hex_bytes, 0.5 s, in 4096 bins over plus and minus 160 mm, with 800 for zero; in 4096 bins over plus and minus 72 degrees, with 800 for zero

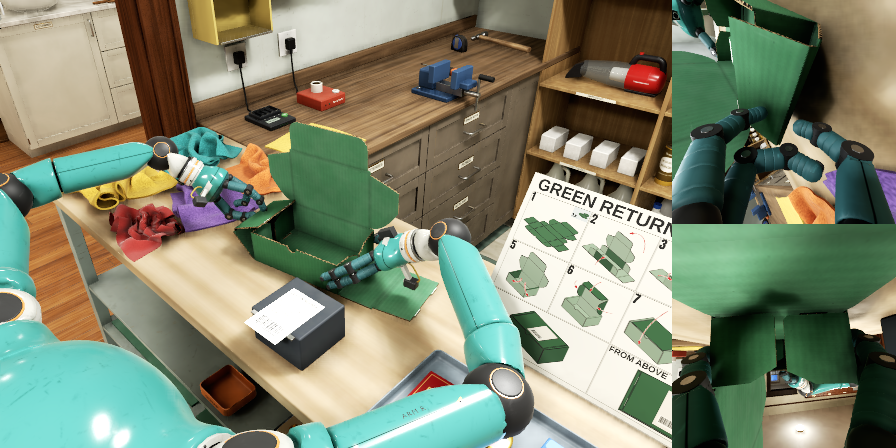R 18 654 861, -71 53 47, -55 1 -84, 126, tips 0 -83 140, 12 75 145, -12 82 142. L -190 630 1016, 81 59 -5, -57 80 19, 4, tips 0 18 140, 12 -26 147, -12 22 97. Base. Camera 1555, -1 55 83, 100 2 0

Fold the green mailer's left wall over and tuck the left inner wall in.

8008008008008008000008008008008008008008008008008FE67B9A77CD79B877FE88007F57E38008277FB800800800800800800
